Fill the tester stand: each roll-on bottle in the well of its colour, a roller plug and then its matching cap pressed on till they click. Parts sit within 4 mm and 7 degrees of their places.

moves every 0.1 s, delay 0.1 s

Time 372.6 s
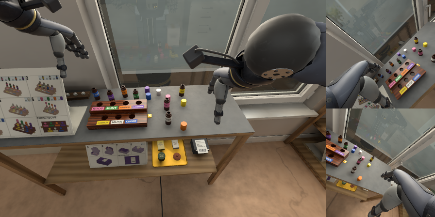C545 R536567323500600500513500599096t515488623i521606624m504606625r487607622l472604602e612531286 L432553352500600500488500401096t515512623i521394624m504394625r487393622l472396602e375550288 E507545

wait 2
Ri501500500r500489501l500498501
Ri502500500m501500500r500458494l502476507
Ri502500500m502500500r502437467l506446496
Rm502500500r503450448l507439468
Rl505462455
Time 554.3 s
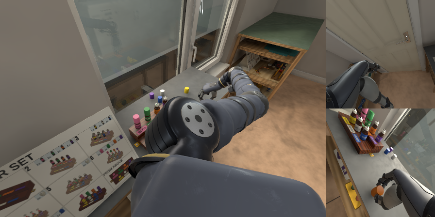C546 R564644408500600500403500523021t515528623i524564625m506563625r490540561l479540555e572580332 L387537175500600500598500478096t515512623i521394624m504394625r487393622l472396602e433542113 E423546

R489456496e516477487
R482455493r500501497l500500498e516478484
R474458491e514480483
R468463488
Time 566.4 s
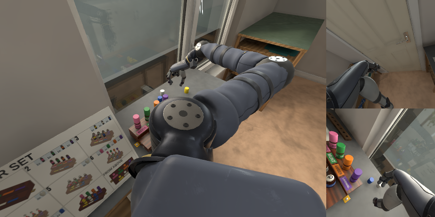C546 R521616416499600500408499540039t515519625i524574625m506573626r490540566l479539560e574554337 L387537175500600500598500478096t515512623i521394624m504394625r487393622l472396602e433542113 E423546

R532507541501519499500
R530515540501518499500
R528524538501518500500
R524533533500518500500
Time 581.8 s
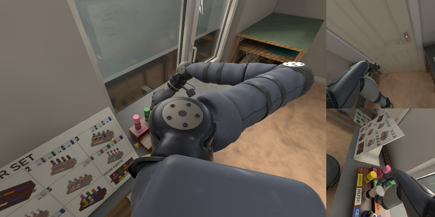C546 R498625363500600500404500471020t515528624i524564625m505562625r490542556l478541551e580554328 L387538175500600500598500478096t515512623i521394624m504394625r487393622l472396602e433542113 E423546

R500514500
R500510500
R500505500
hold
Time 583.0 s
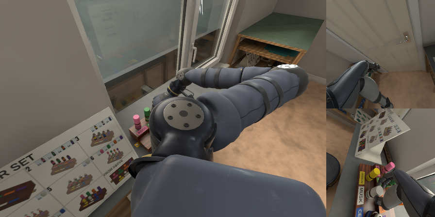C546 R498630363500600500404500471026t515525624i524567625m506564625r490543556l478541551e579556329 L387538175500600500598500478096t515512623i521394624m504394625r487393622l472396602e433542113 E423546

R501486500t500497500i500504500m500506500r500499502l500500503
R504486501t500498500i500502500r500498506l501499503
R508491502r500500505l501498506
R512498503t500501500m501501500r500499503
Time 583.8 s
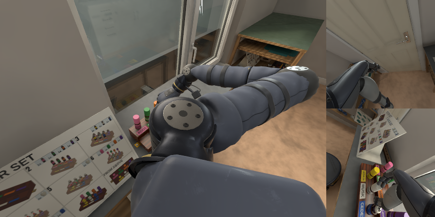C546 R503626365499600500404499472031t515523624i524569624m506569624r490541563l478539559e581554326 L387538175500600500598500478096t515512623i521394624m504394625r487393622l472396602e433542113 E423546

R501521501i499502501r500500502l501500501
R503521502m500504502r500500502
Ri500506503m500506503r500499501
Ri500508504m500507504r500499501
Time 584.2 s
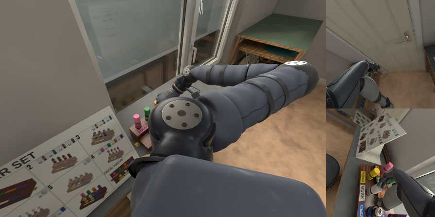C546 R502627366497600500404497472028t515523624i523566622m506566623r490541566l479539560e581552328 L387538175500600501598500478096t515512623i521394624m504394625r487393622l472396602e433542115 E423546

Ri501509504m501508504
R504518504t500497500i501513504m501512504
R504507504i501515504m501513504
R504495504500500496500i501516504m501514504
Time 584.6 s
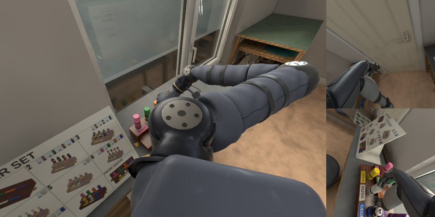C546 R503626365497600500404497472035t515521624i523571625m506572625r490540566l479539560e581552327 L387538175500600500598500478096t515512623i521394624m504394625r487393622l472396602e433542114 E423546

R500485505500501497500i501513502m500510503
R498477508501503498500i500502500m500502501
R496476522501507499500i500494499m500495499
R494481539500510500500i500492498m500493498
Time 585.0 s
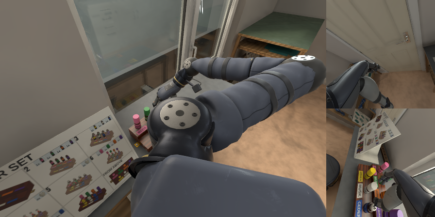C546 R503618370500600500403500477045t515520624i524580627m507580627r490540566l479539560e580548327 L387537175500600500598500478096t515512623i521394624m504394625r487393622l472396602e433542114 E423546

R492491551500512500500i500494499
R491499555500512499500m500497499
R491504555500512500500
R491506553501512500500
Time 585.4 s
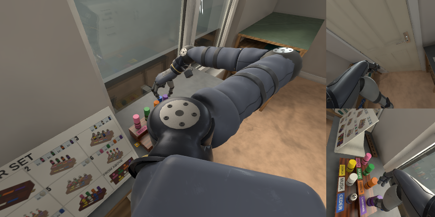C546 R499616392500600499400500494039t515520624i524574626m507574625r490540566l479539560e572549338 L387537175500600500598500478096t515512623i521394624m504394625r487393622l472396602e433542113 E423546

R492513550501512500500
R493523547501512500500
R494533541501512500500
R495539533501512500500
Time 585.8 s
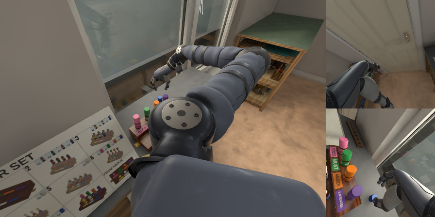C546 R496625412500600499401500512039t515520624i524574626m507574625r490540566l479539560e562554350 L387537175500600500598500478096t515512623i521394624m504394625r487393622l472396602e433542113 E423546

R497538520501510500500
R499531509501507500500
R500521502501504499500
R500512500
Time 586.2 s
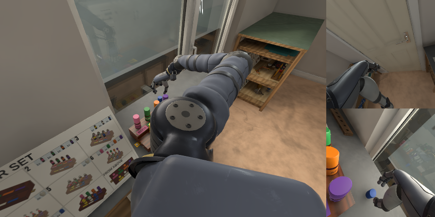C546 R495638418500600500403500523039t515520624i524574626m507574625r490540566l479539560e557559354 L387537175500600500598500478096t515512623i521394624m504394625r487393622l472396602e433542113 E423546

hold
hold
hold
hold
R500509499t500504500i500494500m500495500
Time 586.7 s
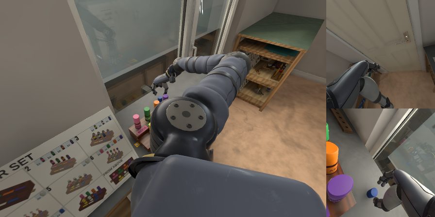C546 R495639418500600500403500523039t515520624i524574626m507574625r490540566l479539560e557559354 L387537175500600500598500478096t515512623i521394624m504394625r487393622l472396602e433542113 E423546

R500517499
R499519500i500494500m500495500
R500516501t500504500i500493500m500495500
R500511500i500494500m500495500
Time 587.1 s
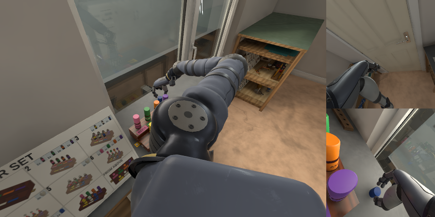C546 R495645418500600500403500523030t515524624i524568626m507569625r490540566l479539560e555561355 L387537175500600500598500478096t515512623i521394624m504394625r487393622l472396602e433542113 E423546

R500507500t500504500i500493500m500494500
Rt500499500i500499499m500497500
Rt501510498i499494498m499496498r500500499l500500499
Rt502522494i498490497m499492496r500500497l500500497
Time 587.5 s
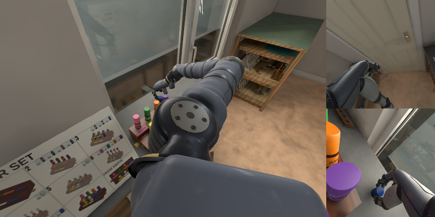C546 R495648418500600500403500523024t514524625i524563626m507564626r490540566l479539560e554563356 L387537175500600500598500478096t515512623i521394624m504394625r487393622l472396602e433542113 E423546

Rt503526492i498488496m499490495
Rr500500497l501500497
Rt503525492i497486496m500489496r500500497l501501498
R500498500r500500497l501501498
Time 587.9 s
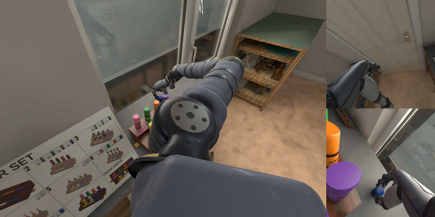C546 R495648418500600500403500523021t514527624i524562625m506563625r490540563l479539557e554563355 L387537175500600500598500478096t515512623i521394624m504394625r487393622l472396602e433542113 E423546

R500489499500499500500t503526491i497486495m500488495r500500497l500500498
R501477499500496500500
R502464497500491500500r500501497l500500498
R502455494500485500500
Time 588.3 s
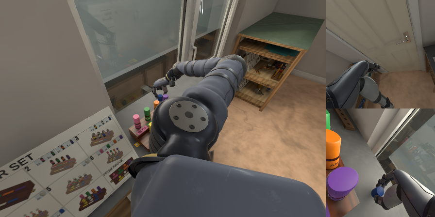C546 R495643418500600500402500521021t514527624i524562626m506563625r491540560l479540554e555561354 L387537175500600500598500478096t515512623i521394624m504394625r487393622l472396602e433542113 E423546

R503452490500482500500t504528490i498485494l500501498
R505453486499482500500m499487494r499501499e508486495
R507455481499482500500r499501499l500501499
R508457476499482500500l500501499
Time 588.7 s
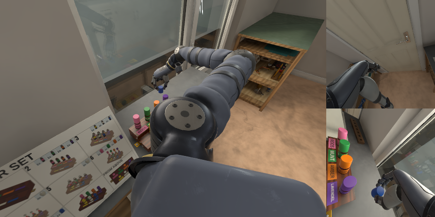C546 R496623414500600501400500497020t514527624i525562625m506563625r490541557l479541552e559555352 L387537175500600500598500478096t515512623i521394624m504394625r487393622l472396602e433542113 E423546

R510461470500482500500
R512466465500482500500r500501499
R514474460499482500500
R515483456499482500500
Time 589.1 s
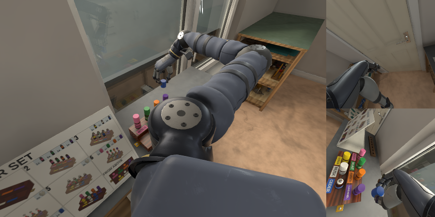C546 R501604399500600501406501467020t514527624i525561625m505563625r490542556l478541551e568550344 L387537175500600500598500478096t515512623i521394624m504394625r487393622l472396602e432541113 E423546

R515496455499481500500
R515509457499482500500
R512525464499482500500
R509536474499483500500
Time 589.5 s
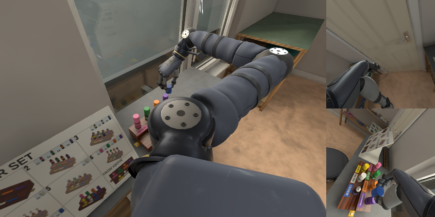C546 R508604381500600501418501443020t514527624i525562625m505563625r490542556l478541551e574551336 L387537175500600500598500478096t515512623i521394624m504394625r487393622l472396602e432542114 E423546

R505536485499486500500
R502529493499489500500
R500519498499494500500
R500511499
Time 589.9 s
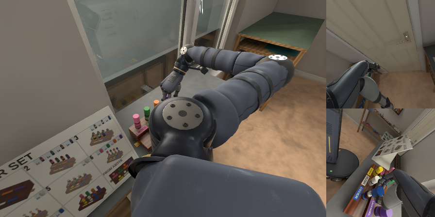C546 R510618375500600500431500428020t514527624i525562625m505563625r490542556l478541551e574554337 L387537175500600500598500478096t515512623i521394624m504394625r487393622l472396602e433541113 E423546

hold
R500501500
hold
hold
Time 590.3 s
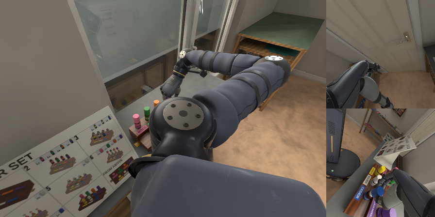C546 R510620375500600500431500428020t514527624i525562625m505563625r490542556l478541551e573555338 L387537175500600500598500478096t515512623i521394624m504394625r487393622l472396602e433542113 E423546

hold
R500507499
R500514498
R500517499
R500517500
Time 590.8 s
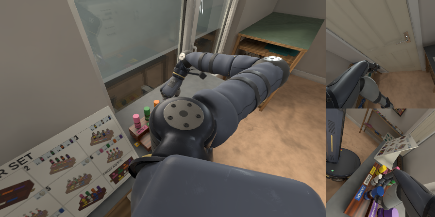C546 R510624375500600500431500428020t514527624i525562625m505563625r490542556l478541551e573556338 L387537175500600500598500478096t515512623i521394624m504394625r487393622l472396602e433542113 E423546

R500514501
R500510500
R500505499
Ri496484494m500488495r500501500
